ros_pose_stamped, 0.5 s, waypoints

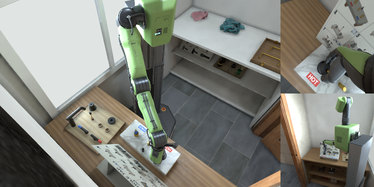R 587 -172 117, -34 42 -84, 57 -62 -54, 41, tips 15 16 124, 24 71 126, 6 72 125, -10 43 56. Camera 915 -378 1160, -59 18 -79, 33 94 -3
pose: {position: {x: 0.5873, y: -0.1722, z: 0.1173}, orientation: {x: -0.896, y: -0.343, z: 0.090, w: 0.267}}
gripper: {position: 0.0405}
thumb: {thumb_x: 0.0150, thumb_y: 0.0161, thumb_z: 0.1244}
index: {index_x: 0.0240, index_y: 0.0709, index_z: 0.1255}
middle: {middle_x: 0.0058, middle_y: 0.0724, middle_z: 0.1249}
ring: {ring_x: -0.0098, ring_y: 0.0427, ring_z: 0.0565}

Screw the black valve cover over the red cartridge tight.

pose: {position: {x: 0.5817, y: -0.1684, z: 0.1169}, orientation: {x: -0.943, y: 0.154, z: -0.028, w: 0.295}}
gripper: {position: 0.0261}
thumb: {thumb_x: 0.0178, thumb_y: 0.0404, thumb_z: 0.1192}
index: {index_x: 0.0218, index_y: 0.0572, index_z: 0.1223}
middle: {middle_x: 0.0062, middle_y: 0.0603, middle_z: 0.1211}
ring: {ring_x: -0.0098, ring_y: 0.0427, ring_z: 0.0571}
